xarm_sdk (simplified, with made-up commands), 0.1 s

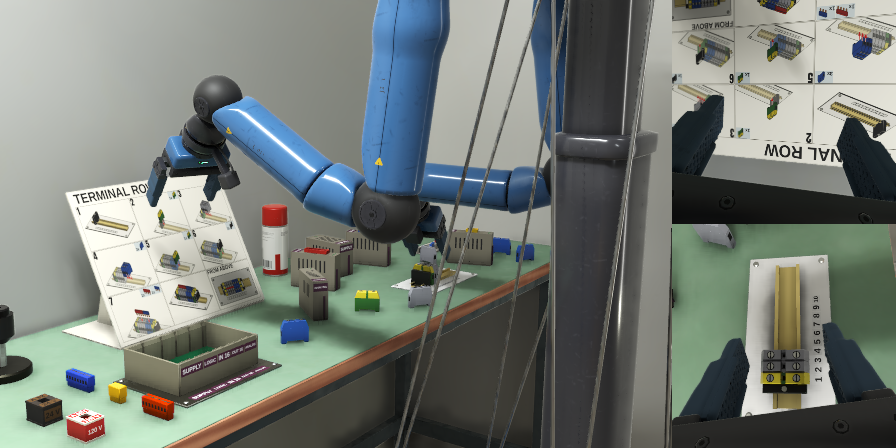R 353 -315 78, 10 -66 -75, -99 -15 1, 62. L 532 216 247, 63 -23 -74, 34 94 0, 94. Base. Camera -564 1248 490, 59 -79 -20, -80 -60 0
right.set_servo_cartesian([352.7, -315.5, 77.8, 179.3, -41.5, -80.6])
right.set_gripper_position(561)
left.set_servo_cartesian([531.8, 215.7, 247.5, 179.8, 41.9, 159.9])
left.set_gripper_position(850)
base.move(0.0, 0.0, 0.0)

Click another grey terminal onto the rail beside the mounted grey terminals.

right.set_servo_cartesian([342.1, -289.8, 85.0, 179.5, -38.1, -72.3])
left.set_servo_cartesian([531.7, 215.8, 247.6, 179.8, 41.9, 159.9])
base.move(-0.2, 0.0, 0.0)
